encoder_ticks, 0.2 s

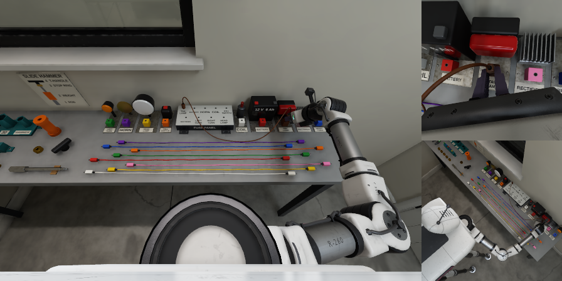R joints 86 73 -86 82 -94 59 154, 781 -361 860, 55 17 -82, 31 -95 1, 13. Torso joints 669. Base. Head 0 55. Camera 242 0 1450, 57 0 -82, 0 -100 0
3021,2874,1069,2985,980,2720,3802,13,669,0,0,2048,2048,2673

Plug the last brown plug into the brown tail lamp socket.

3019,2869,1065,2980,977,2716,3799,0,669,0,0,2048,2047,2673
